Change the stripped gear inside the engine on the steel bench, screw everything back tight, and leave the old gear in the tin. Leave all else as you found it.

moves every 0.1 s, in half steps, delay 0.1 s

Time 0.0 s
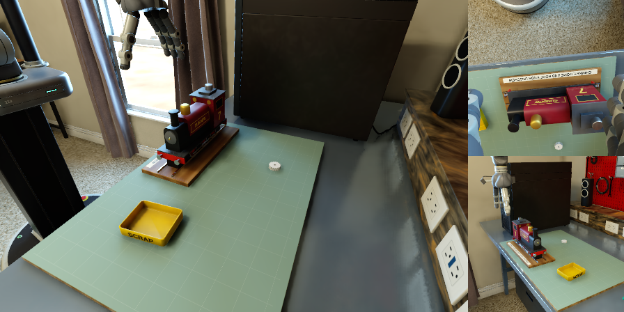C533 R442537440500600500555500584152t500408676i530590678m500590678r470590678e346446445

hold
Ri500503499r500503499
Ri500513494r500513494
Ri500520490r500520490
Ri500528483r500528483
Ri500522485r500522485
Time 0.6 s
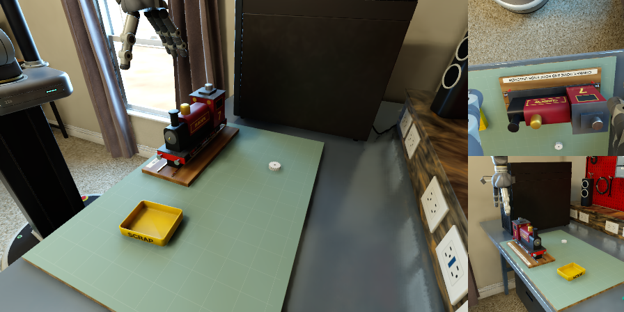C533 R442537440500600500555500584152t500408676i530610669m500590678r470610669e346446445

Ri500512491r500512491
Ri500506494r500506494
hold
Rt500501500m500499500
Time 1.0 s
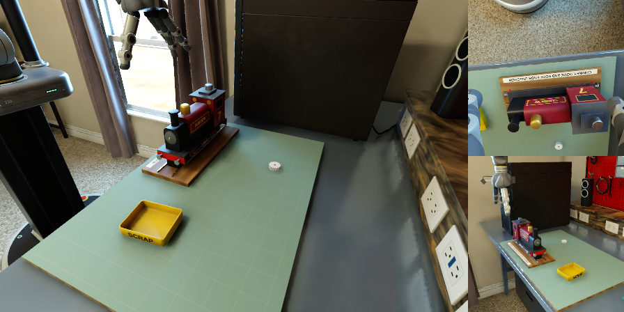C533 R442537440500600500555500584152t500407676i530621660m500590678r470621660e346446445

R500500510500512500500t500509500m500491500
R500500524500532500500t500512500m500488500
R500500542500552500500t500511500m500489500
R501500556500572500500t500509499m500490499
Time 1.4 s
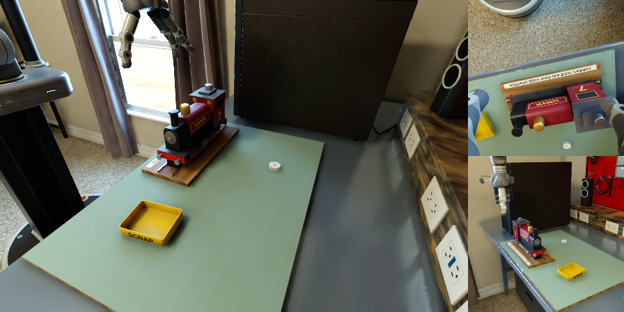C533 R443537445500600500573500569137t500418676i530619662m500578679r470619662e346446447

R501500564500582500500t500508499m500489499
R501502564500582500500t500507499m500489499
R501502564500582500500t500506500m500488500
R501500564500582500500t500507500m500487500
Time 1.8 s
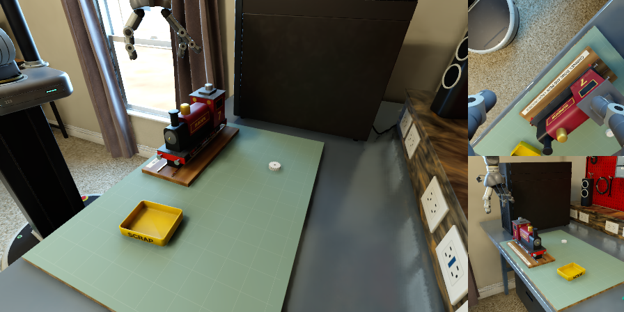C533 R443537457500600500598500520118t500426676i530619662m500567678r470619662e347446451

R503500562500580500500t500508500m500487500
R503500552502568500500t500509500m500488500
R500500538502550498500t500509500m500488500
R500500522500528498500t500509500m500488500
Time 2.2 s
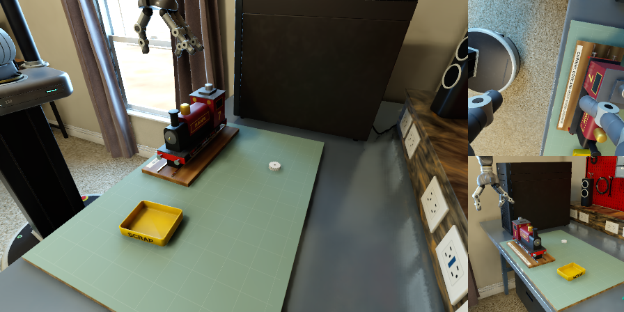C533 R444537470500600500594500465095t500434676i530619662m500552678r470619662e348446456

Rt500509500m500488500
R500500500t500510500m500488500
Rt500510500m500488500
Rt500510500m500489500
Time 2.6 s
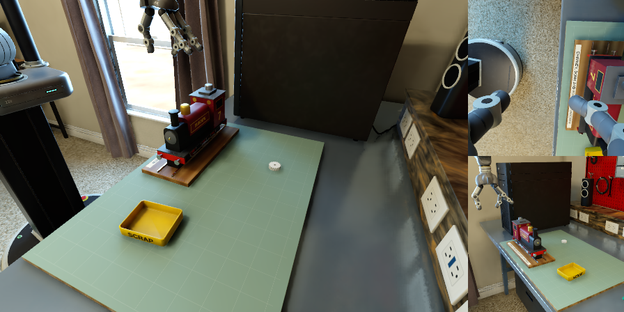C533 R444537472500600500590500457071t500444676i530619662m500538678r470619662e348446457

Rt500511500m500495500
Rt500512500m500496500
Rt500512500
Rt500512500
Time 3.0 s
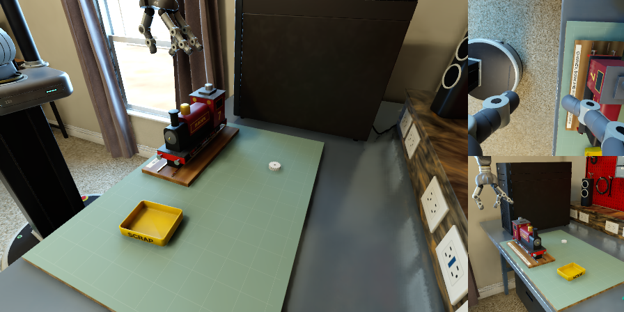C533 R444537472500600500591500458050t500456676i530619662m500530678r470619662e348446457

Rt500512500
Rt500505499i500505496m500491498r500505496
Rt500503499i500506495m500499500r500506495 B501500500
Rt500506498i500505496m500493498r500505496 B508500500
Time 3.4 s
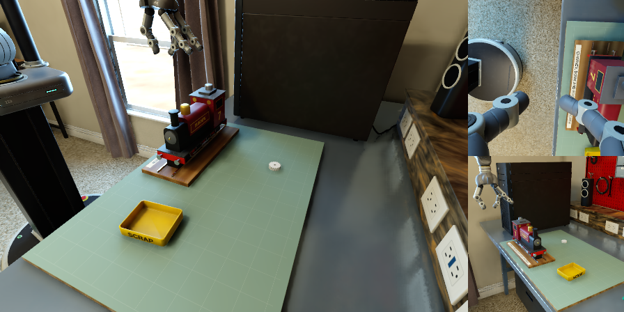C533 R444537472500600500591500458035t500467676i530620661m500525677r470620661e348446457

Rt500514497i500499501m500485495r500499501 B520500500
Rt500501500i500501499m500501500r500501499 B533500500
Rt500498501i500502498m500508502r500502498 B545500500
Rt500495502m500512504 B554500501
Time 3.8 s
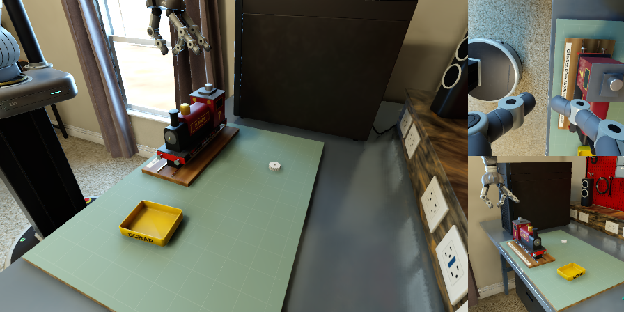C533 R452537466501600500591499458022t500473674i530622659m500519675r470622660e355446453

Ri500503497r500503497 B558500501
B558500500
B555500500
Ri500504496r500504496 B549500501
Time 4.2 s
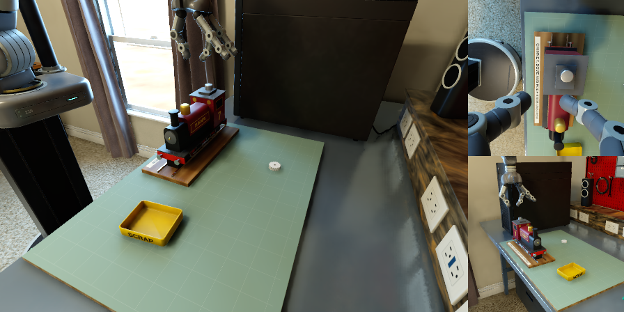C533 R474537452500600500591500458035t500469676i530622659m500528678r470622659e376446439

B539500501
B527500500
R496498502500500500500 B513500500
hold
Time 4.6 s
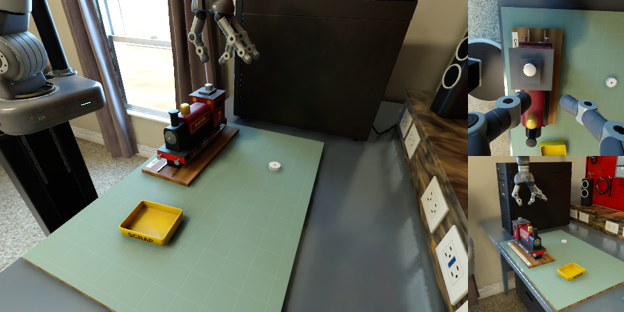C533 R487537444500600500591500458035t500469676i530622659m500528678r470622659e391446429

R496498502
hold
hold
hold
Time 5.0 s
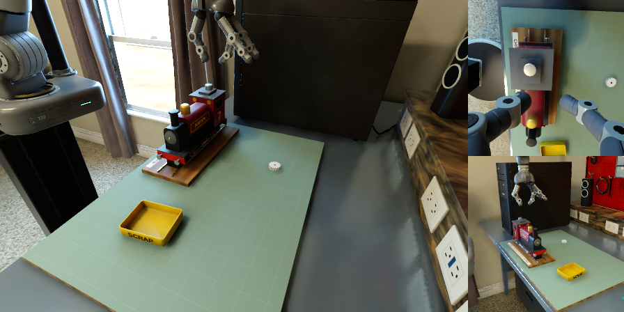C533 R487537444500600500591500458035t500469676i530622659m500528678r470622659e392446429

hold
hold
hold
R498504502500522500500
R496508506500546500500
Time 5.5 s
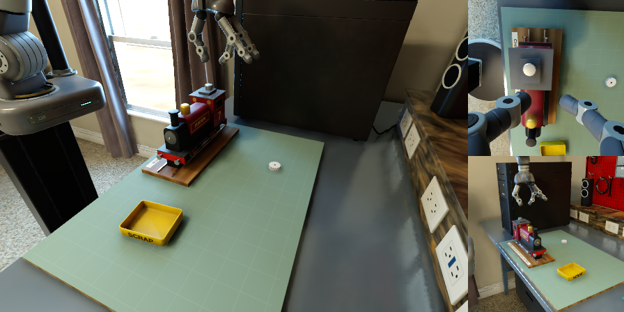C533 R487537444500600500591500458035t500469676i530622659m500528678r470622659e392446429

R496512508500568500500
R494514510500586500500
R492514512500592500500
R492514512500592500500
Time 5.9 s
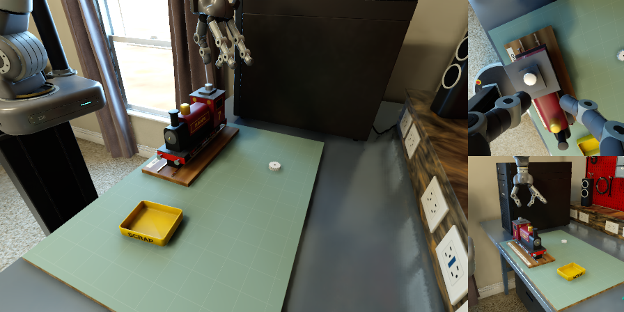C533 R486540446500600500559500419035t500469676i530622659m500528678r470622659e391446431

R494516510500590500500
R496516510500590500500
R494516512500592500500
R492514512500592498500
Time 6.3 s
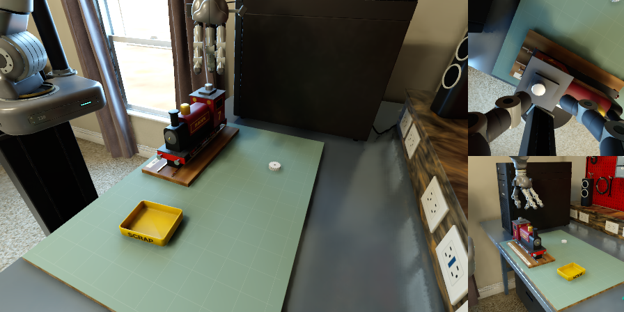C533 R485543448500600500493500400035t500469676i530622659m500528678r470622659e391446434

R494514510500590498500
R494514510500592500500
R494516512500590500500
R494512510500572500500
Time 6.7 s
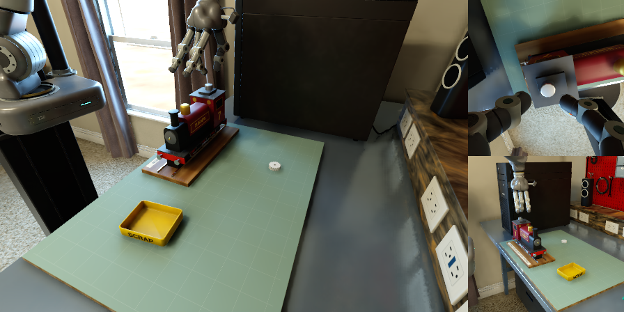C533 R483547451500600500423500436035t500469676i530622659m500528678r470622659e391446437

R496508506500552500500
R498504502500530500500
hold
R500500500
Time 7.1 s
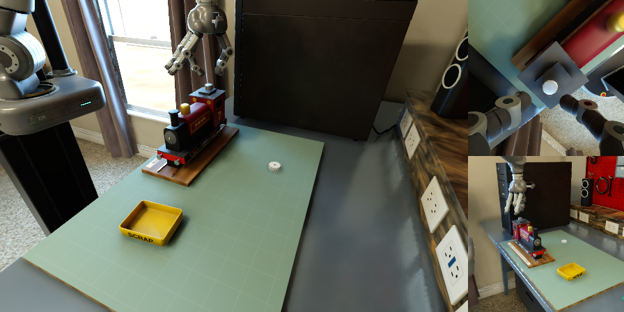C533 R483549452500600500406500466035t500469676i530622659m500528678r470622659e390446438

hold
R500502498500500500500
R496514496500506500500
R492528492500512500500
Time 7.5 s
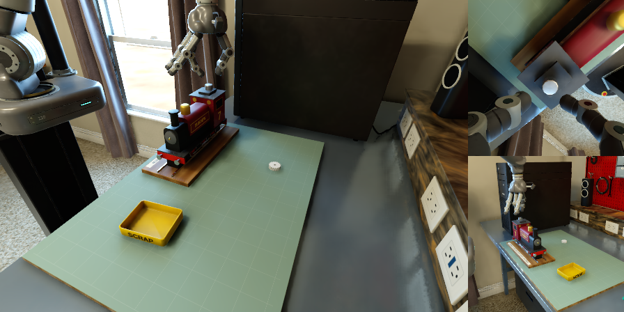C533 R483549452500600500406500466035t500469676i530622659m500528678r470622659e390446438

R492534492
R496532496500502500500
R500526498
R500522500
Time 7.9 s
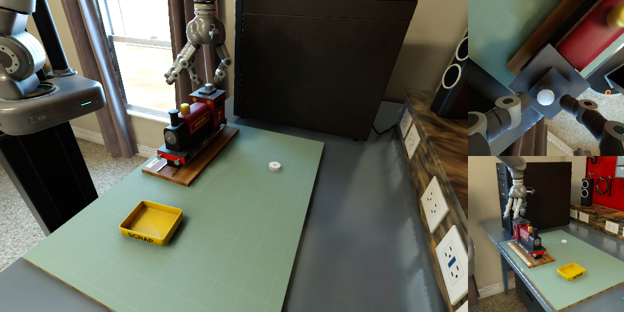C533 R481556451500600500404500471035t500469676i530622659m500528678r470622659e392447438

hold
R498504500
R500500500
hold
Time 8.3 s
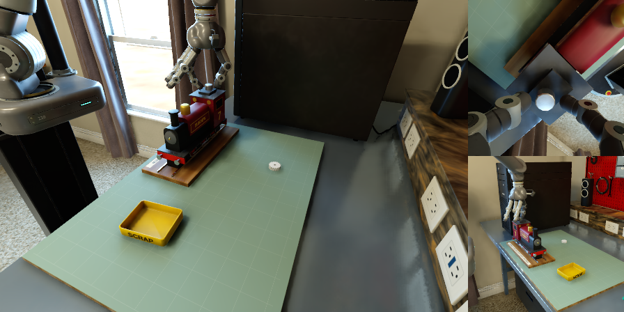C533 R481559451500600500404500471035t500469676i530622659m500528678r470622659e393447439

hold
hold
R500500500500498500500t500505500i500503498m500495500r500503498
R500500500500496500500
R500500500500496500500t500505500m500494500
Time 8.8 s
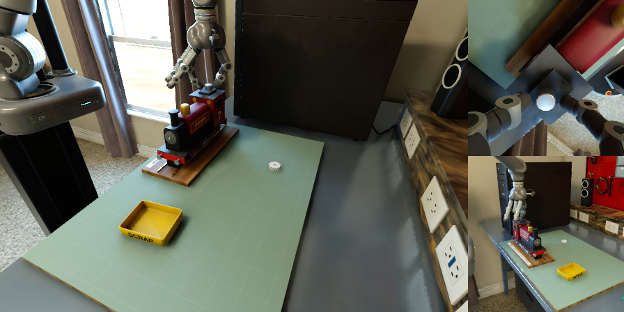C533 R481559451500600500405500470034t500470676i530623659m500527678r470623659e393447439

R498500500500494500500t500505500m500495500
R498500500500482500500t500503499m500496498
R500500500500464500500t500509497i500496504m500485495r500496504
R500500500500436500500t500516494i500493506m500475489r500493506
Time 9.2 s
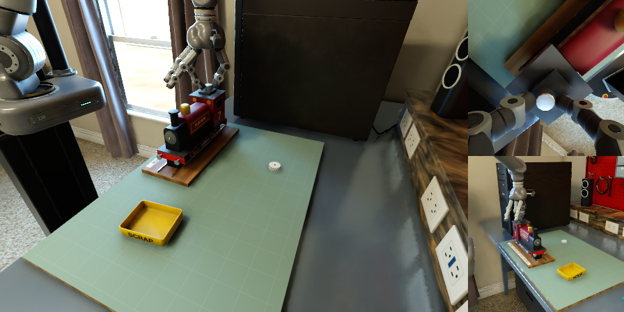C533 R481559451500600500407500463023t500475676i530625657m500522678r470625657e393447438

R500500498500412500500t500518493i500493506m500472488r500493506
R502500498500402500500t500518493i500492506r500492506
R502498500500400500500t500517493i500492506m500475489r500492506
R502498500500400500500t500516494i500492506m500476490r500492506
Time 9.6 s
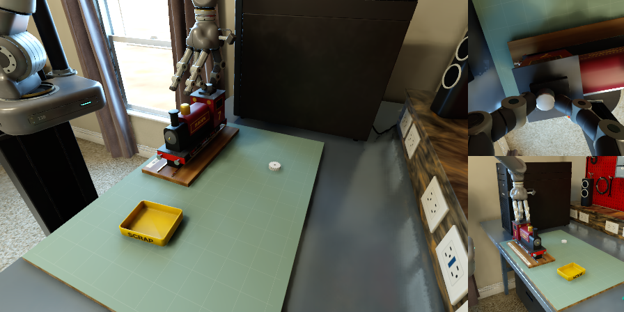C533 R481559451500600500454500411020t500477675i530616664m500520677r470616664e394447435

R502500500500400500500i500492505r500492505
R502500500500400500500t500515495i500492505m500477491r500492505
R500498500502400500500i500492505r500492505
R500498500502400500500i500492505r500492505
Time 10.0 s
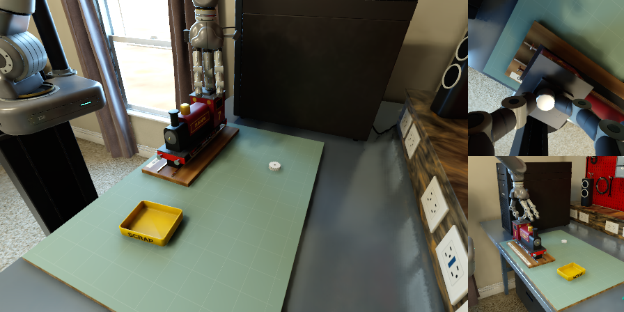C533 R481559451500600499520499402020t500477675i530607670m500520677r470607670e394447433

R502500502500400500500t500514495m500478491
R502500502500400500500m500479491
R500500502500400500500t500513495i500499500m500480492r500499500
R500500502500400500500
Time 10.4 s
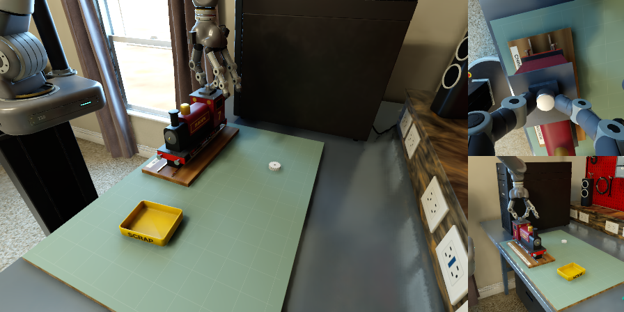C533 R482559451500600500588500453020t500477675i530600675m500520678r470600675e395447429

R500500502500400502500i500499500r500499500
R500500502500400502500i500497501r500497501
R500500502500400500500
R498500502500400500500i500497501r500497501
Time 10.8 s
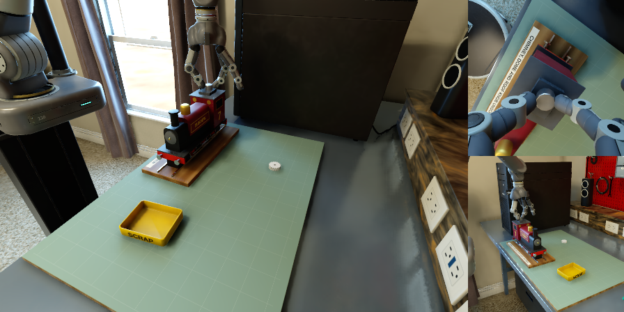C533 R482559451500600500598500519020t500477675i530598675m500520678r470598675e395448427

R498500502500400502500
R498500502500400502500
R498500500500400502500
R498500500500400500500
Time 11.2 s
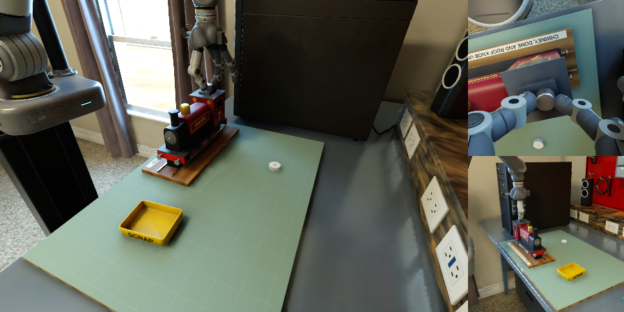C533 R482559451500600500557500582020t500477675i530595676m500520678r470595676e396448423

R498500500500400500500
R498498500500400500500
R498500500500400502500
R498500500500400500500
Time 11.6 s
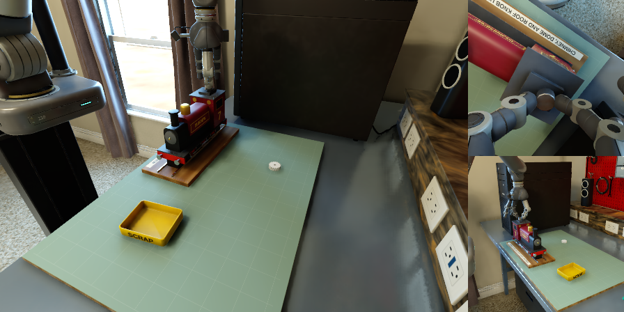C533 R482559451500600500482500598020t500477675i530595676m500520678r470595676e397449419

R498500500500400500500
R498500500498400500500
R500500500500420500500
R498498498500460500500
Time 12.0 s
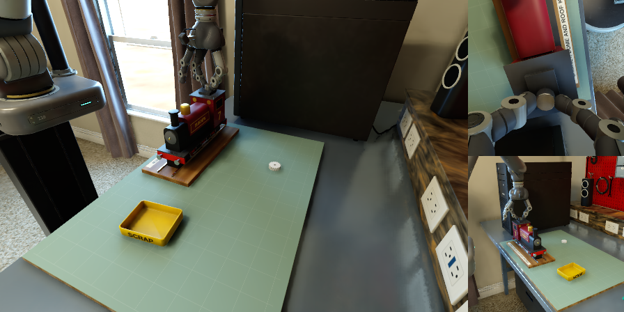C533 R482559451500600500418500558020t500477675i530595676m500520678r470595676e398450415

hold
R500500500
hold
Rt500507497m500489496
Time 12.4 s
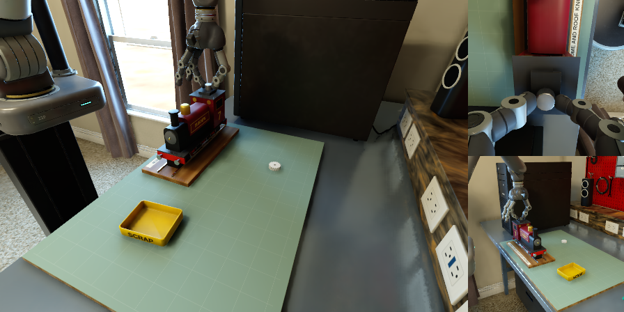C533 R481559451500600500409500542020t500477675i530595676m500520678r470595676e398451414

R500498500500504500500t500501500m500499500
R500498498500512500500t500499500m500501500
R500498498500528500500t500498500m500502500
R500498500500550500500t500496500m500503500
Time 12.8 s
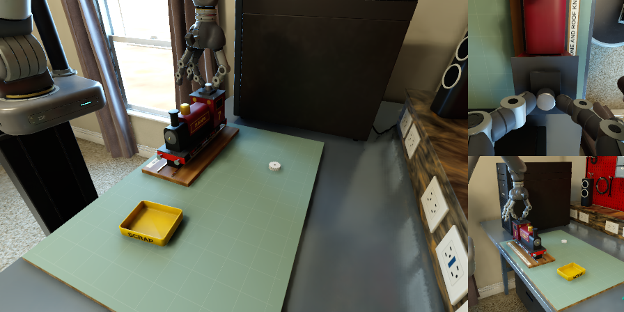C533 R481558451500600500413500549023t500475676i530595676m500522678r470595676e398451414

R500498500500576500500t500494500i500507497m500505500r500507497
R500498500500594500500i500516491m500505500r500516491
R498498500500600500500t500497500i500517490r500517490
R500496500500600500500t500499500i500516490r500516490
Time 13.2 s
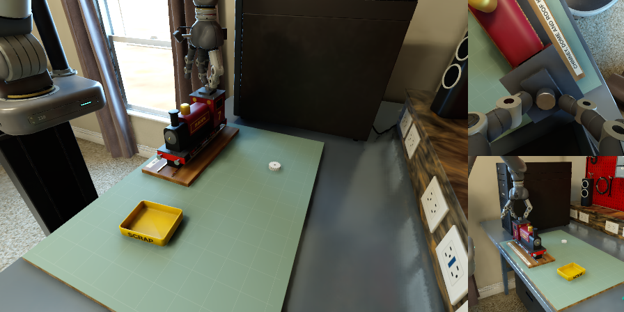C533 R481558451500600500466500594034t500470676i530608669m500527678r470608669e397449419

R500496500500600500500i500514490r500514490
R500498500500598500500i500511491r500511491
R500500500500598500500i500507494r500507494
R500500500500600500500i500504496r500504496
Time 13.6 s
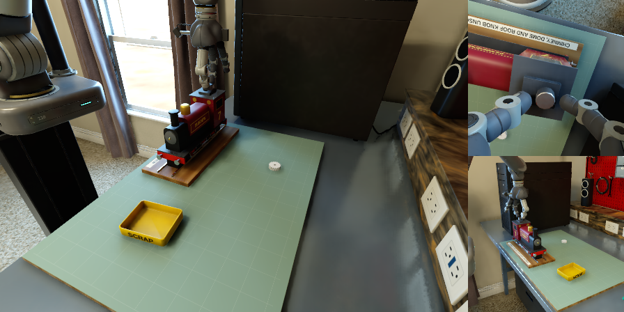C533 R482558451500600500532500595035t500470676i530621660m500528678r470621660e396448422

R500500500500600500500
R500500500500600500500
R500500500500600500500i500501499r500501499
R500500500500600500500i500501500r500501500
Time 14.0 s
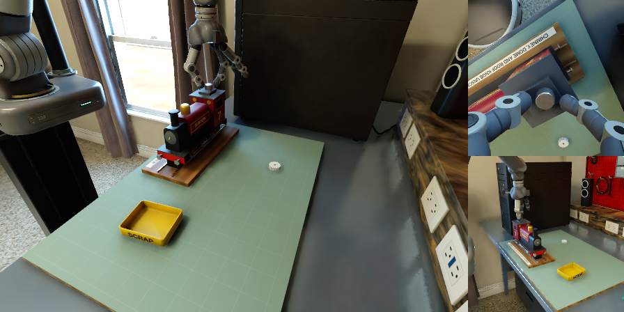C533 R482558451500600500594500535035t500470676i530624657m500528678r470624657e395448426

R500500498500598500500
R498498498500598500500
R498498500500600500500
R500500500500600500500
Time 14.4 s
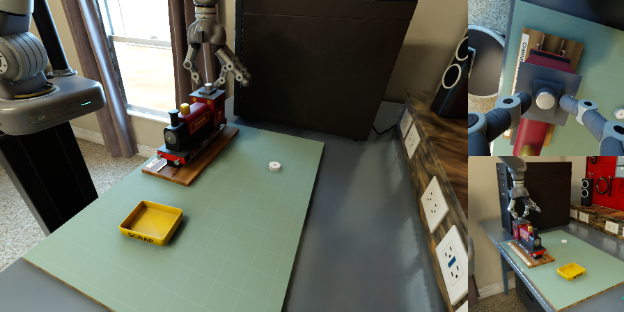C533 R482557451500600500595500469035t500470676i530625657m500528678r470625657e394447429

R500500500500600500500
R500500500498600500500
R498500500500598500500
R500500500500598500500
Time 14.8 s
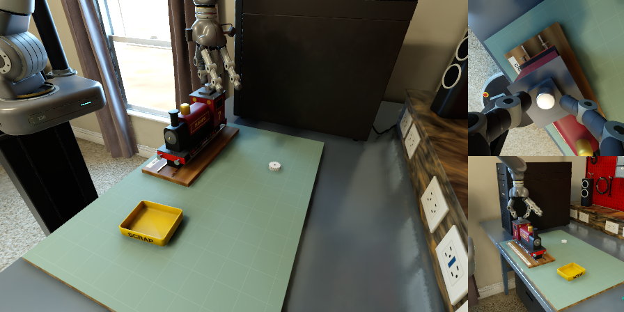C533 R482558451500600500546500411035t500470676i530625657m500528678r470625657e394447432

R500500498500600500500
R500500500500600500500
R498500500500600500500
R498502500500600500500
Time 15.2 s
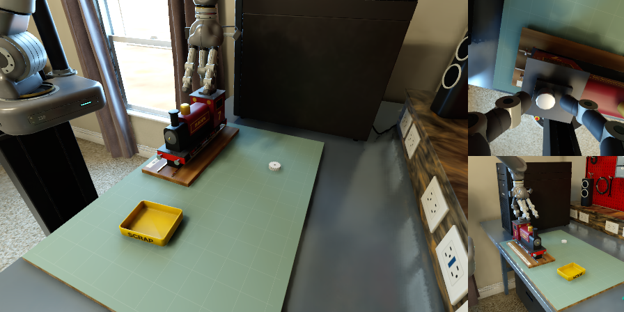C533 R481558451500600500461500408035t500470676i530625657m500528678r470625657e393447436

R500504500498600500500
R500504500498600500500
R500502502500596500500
R500500500500564500500
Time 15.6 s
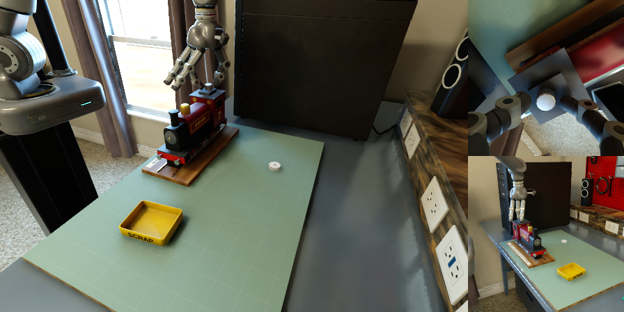C533 R481558451500600500412500453035t500470676i530625657m500528678r470625657e393447438

R500500500500524500500
hold
hold
R498500500500496500500t500502500m500498500
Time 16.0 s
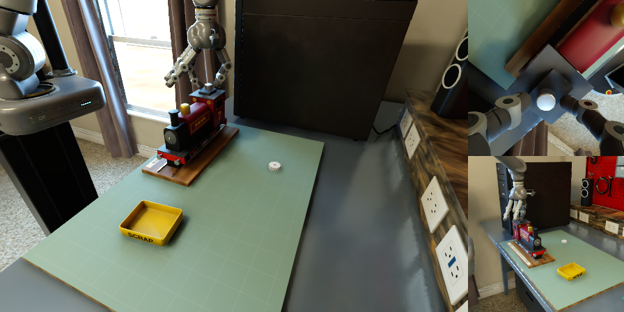C533 R481558451500600500404500471035t500470676i530625657m500528678r470625657e393447439

R498500500500494500500t500505500m500495500
R500500500500494500500
R500500498500492500500t500505500m500495500
R500500498500482500500t500505500m500496500
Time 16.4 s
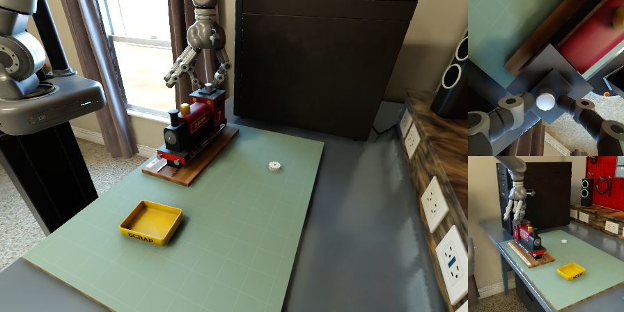C533 R481558451500600500406500467027t500474676i530625657m500524678r470625657e393447439

R500500500500466500500t500502500m500496499
R500500500500438500500t500509497i500497503m500485495r500497503
R500500500500412500500t500517493i500493506m500474488r500493506
R500498498500402498500t500517493i500491508m500473488r500491508
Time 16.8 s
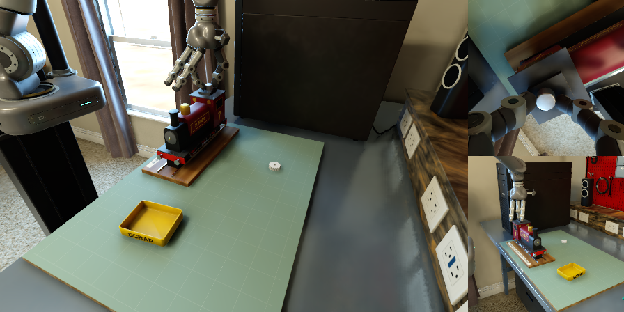C533 R481559451500600500431500428020t500477675i530622659m500520678r470622659e393447437

R502498498500400500500t500517494i500492506m500474489r500492506
R502498500500398500500i500492506m500475490r500492506
R502498500500400500500t500516494i500493505r500493505
R500498500500400500500i500497502m500475490r500497502
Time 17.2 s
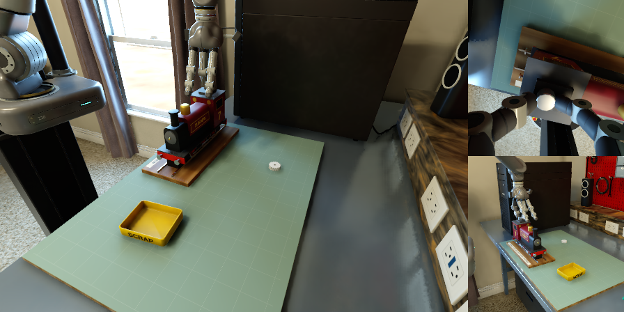C533 R481559451500600500492500400020t500477675i530610669m500520677r470610669e394447435

R502498500500400500500t500515494m500476490
R502498500502400500500t500514495m500478491
R502498500502400500500t500513495
R500498500500400500500m500479492
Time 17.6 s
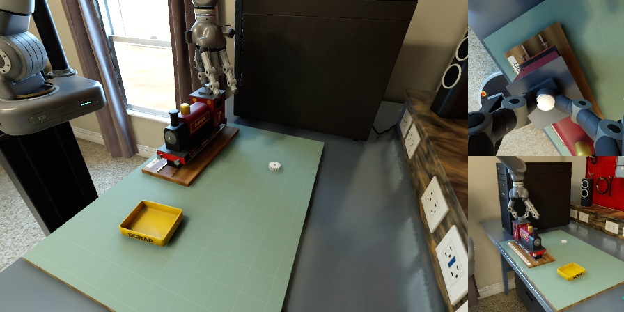C533 R481559451500600500564500423020t500477675i530605672m500520678r470605672e394447432

R500498502500400500500
R500498502500400500500
R500498502500400502500t500512496m500480492
R500498502500400502500
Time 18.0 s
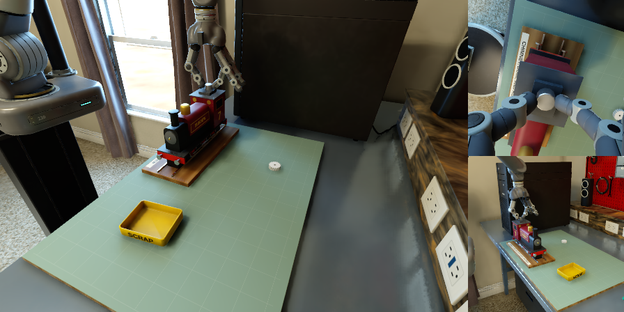C533 R482558451501600500600499490020t500477675i530605672m500520678r470605672e394447429

R500498502500400500500
R498498502500400500500
R498500502500400500500m500482493
R498500500500400502500t500512496
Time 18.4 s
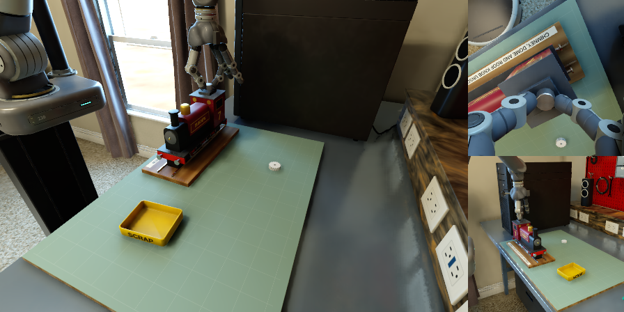C533 R482558451501600500578500563020t500477676i530605672m500520678r470605672e395448426

R498498500500400502500
R498498500500402500500t500511496m500483493
R498498500500400500500m500483494e506504476
R498500500500400500500
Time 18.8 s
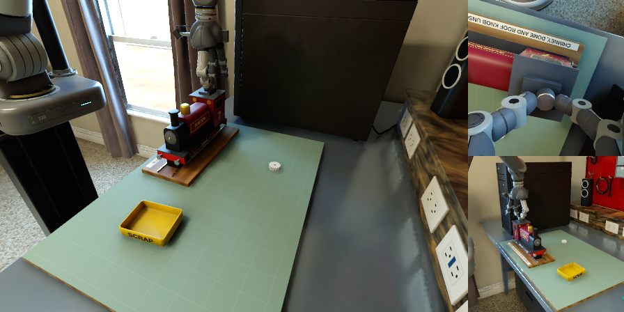C533 R482558451500600500511500599020t500477676i530605672m500520678r470605672e396448422

R498500500500400500500
R498498500498400500500
R498498500498400500500
R498500500500400500500
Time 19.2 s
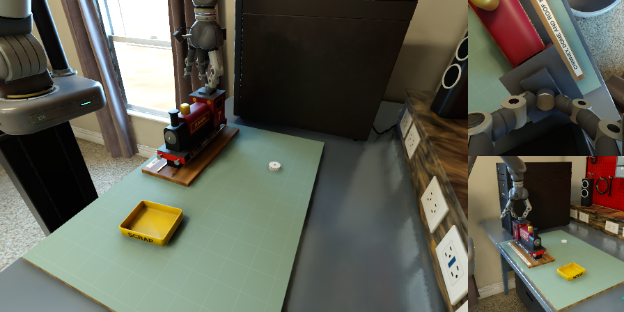C533 R481558451500600500438500579020t500476676i530605672m500520678r470605672e397450417

R500500498500420500500m500484494
R500498498500460500500t500511496
hold
hold
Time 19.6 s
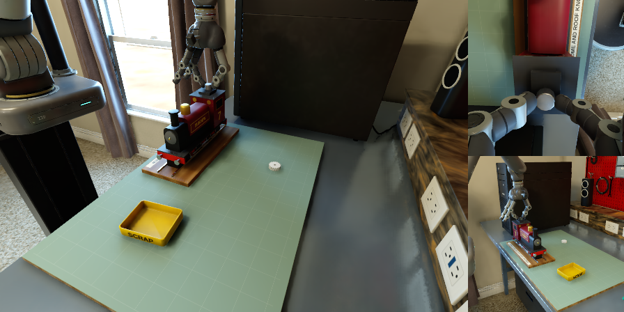C533 R481558451500600500409500542020t500476676i530605672m500520678r470605672e398451413

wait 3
R500498498
hold
hold
R500498498500502500500t500506498i500502499m500491497r500502499
R500498498500508500500t500501500i500501500m500499500r500501500
R500496498500520500500t500499500m500501500
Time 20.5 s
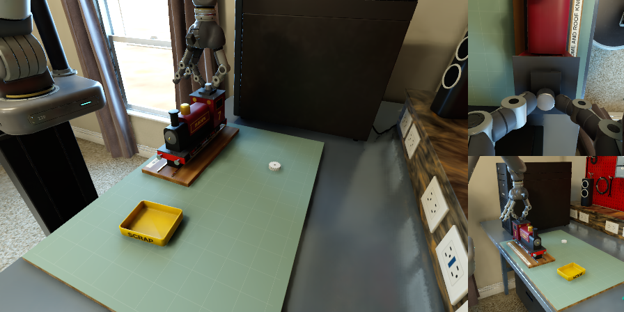C533 R481558451500600500410500543020t500476676i530605672m500520678r470605672e398451413

R500496498500538500500t500497500m500502500
R498498500500566500500t500496500m500503500
R500498502500590500500t500494500i500505497m500505499r500505497
R500498502500598500500t500496500i500508495r500508495
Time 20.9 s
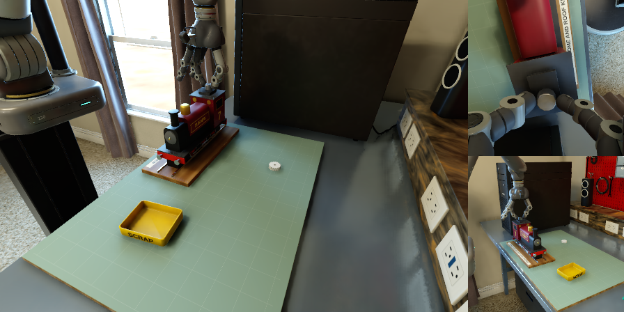C533 R481558451500600500434500575027t500473676i530605672m500524678r470605672e397449417

R500496500500598500500i500513490r500513490
R498496500500600500500i500509493m500502500r500509493
R498498500500600500500
R500500500500600500500i500513489r500513489
